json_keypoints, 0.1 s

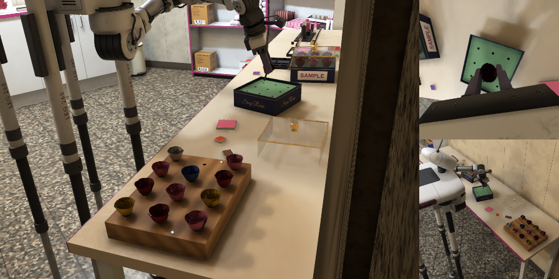R 622 272 139, 25 24 -94, 31 -94 -16, 32. Base. Camera 1050 -928 510, -43 78 -44, 89 46 -6
{"arm": {"points": [592.2, 243.9, 252.0, 614.0, 296.6, 143.3, 629.7, 248.2, 135.2]}, "base": [0.0, 0.0, 0.000]}

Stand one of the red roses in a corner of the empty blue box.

{"arm": {"points": [595.0, 264.1, 249.3, 628.0, 317.6, 144.2, 648.2, 273.2, 139.4]}}
